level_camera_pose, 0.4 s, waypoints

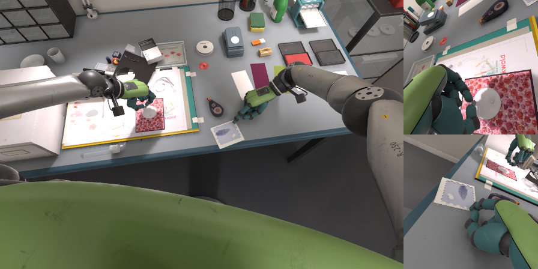R 184 694 369, -14 94 -32, -98 -17 -9, 0, tips 32 78 94, 29 110 121, 6 40 64, -10 38 59, -22 37 55. L -210 653 401, 0 100 0, -81 0 -59, 0, tips 17 -36 106, 19 -55 107, 6 -43 69, -10 -41 62, -22 -40 56. Camera 681, 0 92 40, 100 0 0
R546674342486594468402483491000t500500500i500500500m500500500r500500500l500500500 L447663350500600500419500441000t500500500i500500500m500500500r500500500l500500500

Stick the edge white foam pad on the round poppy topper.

R546675342488594469402485491000i497492503l501500501 L447664350t500499499i500501499m500500501
